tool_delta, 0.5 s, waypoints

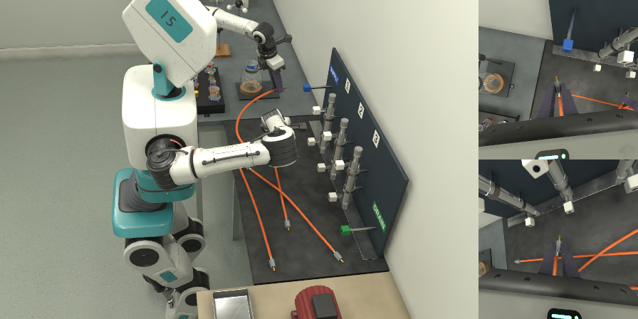R 216 1180 1350, 32 87 36, -19 44 -88, 17. L 180 1069 1612, 29 95 11, 45 -4 -89, 17. Base. Camera 1300, 2 67 74, 100 -3 0

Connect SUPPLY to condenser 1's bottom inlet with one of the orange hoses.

R477426569518489471484 L525511508489499533483
